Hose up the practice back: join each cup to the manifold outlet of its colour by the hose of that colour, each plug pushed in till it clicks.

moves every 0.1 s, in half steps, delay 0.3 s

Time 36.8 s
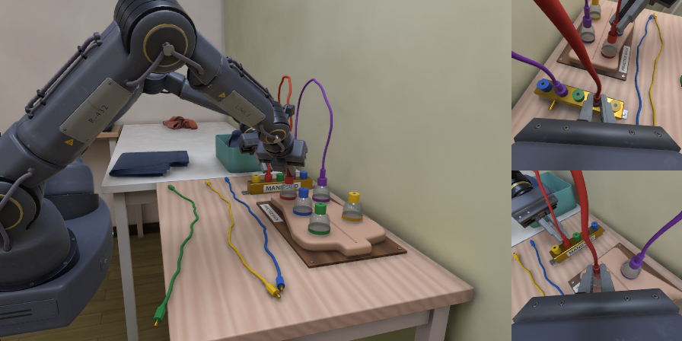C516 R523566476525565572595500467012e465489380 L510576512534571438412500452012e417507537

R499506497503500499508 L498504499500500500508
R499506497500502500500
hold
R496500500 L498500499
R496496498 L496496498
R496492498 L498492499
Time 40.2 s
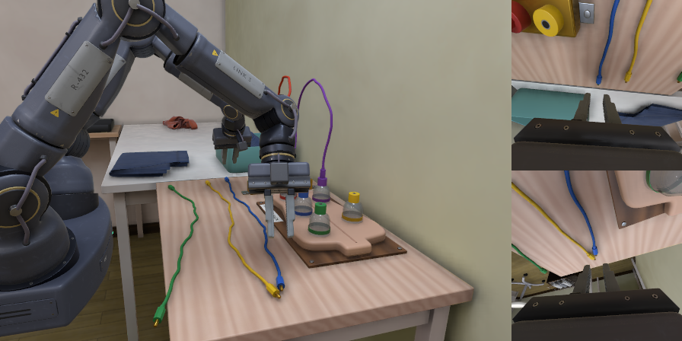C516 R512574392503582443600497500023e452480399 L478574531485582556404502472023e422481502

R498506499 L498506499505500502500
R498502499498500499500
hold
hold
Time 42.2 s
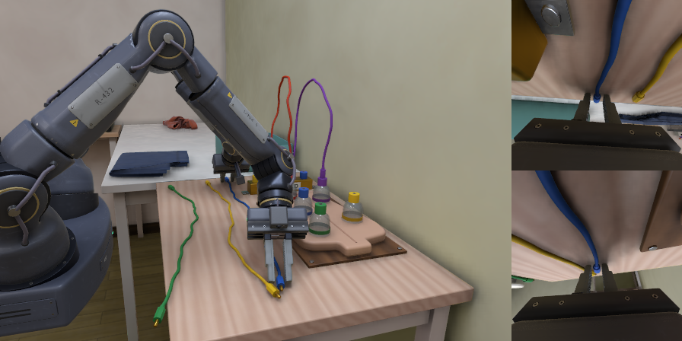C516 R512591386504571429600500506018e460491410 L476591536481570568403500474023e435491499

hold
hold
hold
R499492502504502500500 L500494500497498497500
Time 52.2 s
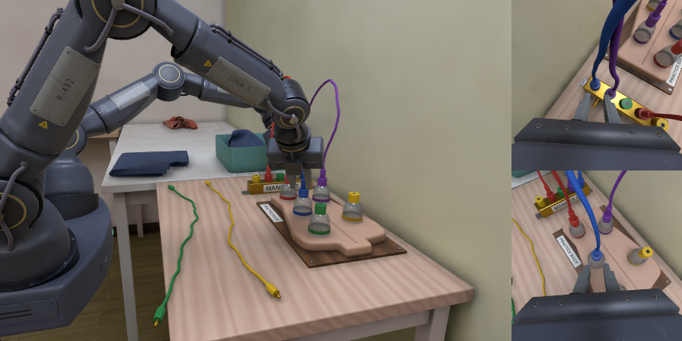C516 R526565442520583553597492476023e454478376 L531575525542583462429504430024e432510526

R478484431461486498500 L422488498532506523500
R479484429462484496500 L422488498530506522500
R480486428462484496500 L420488498529508524500
R478488431461484498500 L420488498529508524500
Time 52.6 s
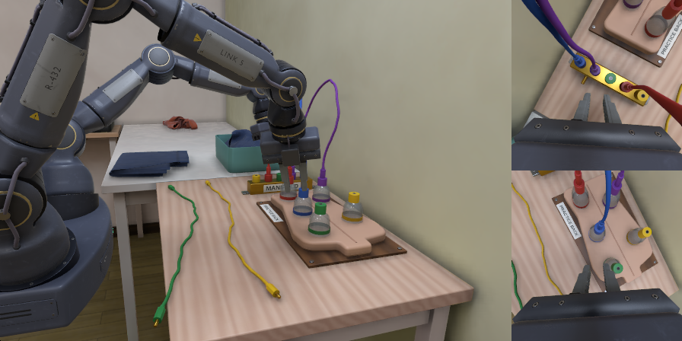C516 R522562427517594528598485490023e447474378 L516573527525595482424507436024e427497521

R476494435461486498500 L422492494530508522500
R475504437462486496500 L423496492530506522500
R475518439462486496500 L424500488532506523500
R476528441464484497500 L425504487532506523500
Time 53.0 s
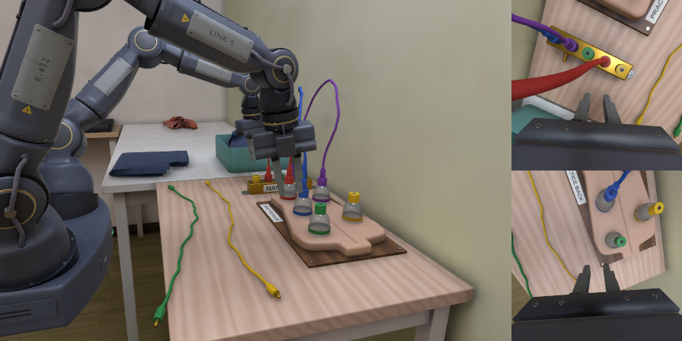C516 R517559412517598504598483506023e442471379 L500570527509600502419508441024e421487514

R477536444462484496500 L426506485530508522500
R476538446462486496500 L425508482530508522500
R474540449462486496500 L428510484529506524500
R476540450462486496500 L432510485529506524500
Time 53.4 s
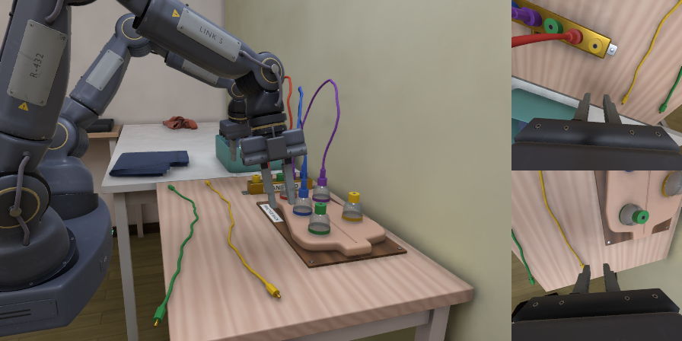C516 R513561401519597483597484518023e439469380 L486570526496598521416508446024e417480507

R482540457462486496500 L444516488530506522500
R487538466464486497500 L454522491530508522500
R492534479468486499500e515522570 L473526497526506520500
R497530488470488498500 L485524500523506517500e546526479
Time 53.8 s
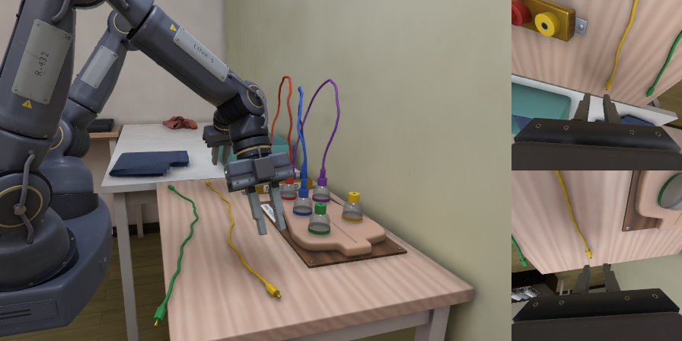C516 R508570389525587458593489534023e438470387 L470573522482588543412505453024e416476500

R498522495477492497500 L493520501519504513500
R499514497486496498500 L496514500512502507500
R498506499 L498506499
hold
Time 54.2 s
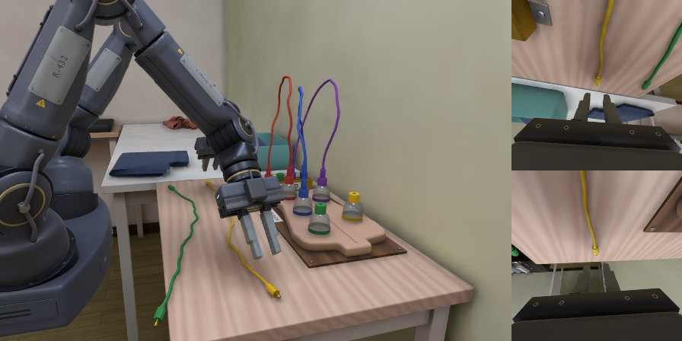C516 R506578384531575441590498545023e441474400 L464577521473575560409501458024e423479494

hold
hold
R499506497500498500500 L497506503
R501516494 L497516507
R503528488500498500500 L494530513499502502500
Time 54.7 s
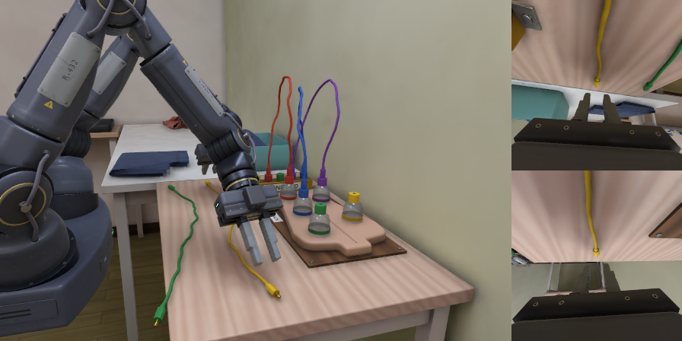C516 R506580384533571437589500546023e442476404 L463580522471571565409501458024e427481493

R506538485500498500500 L494538515
R506538485 L494540515
R506534487 L494536515
R503522493 L494524508
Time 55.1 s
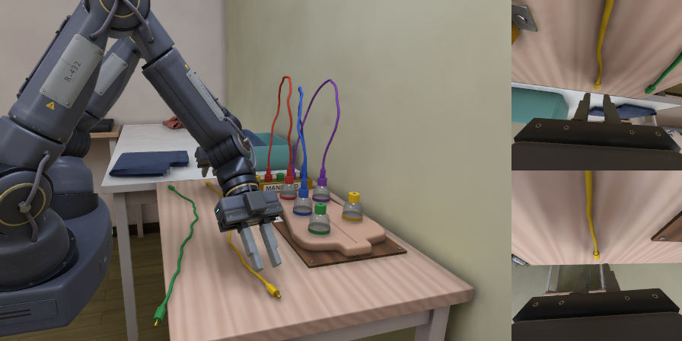C516 R507582383533571438588500547023e444477406 L463582523471571564409501458024e428483493

R500512496 L497512503
R499504497 L497504501
hold
hold
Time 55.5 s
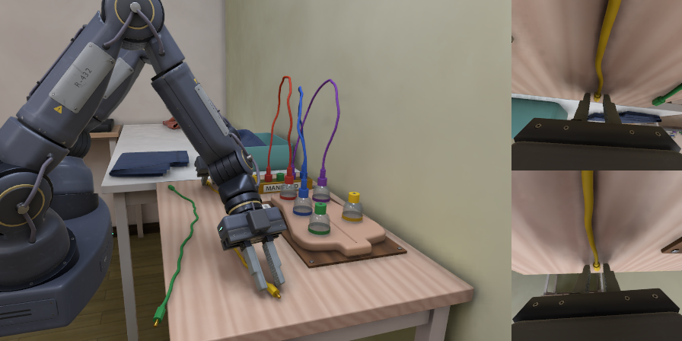C516 R508590381534571438588500548023e448481409 L462590526471571564409500459024e432486494

R497500501500500500476 L497502501500500500476
hold
hold
hold
hold
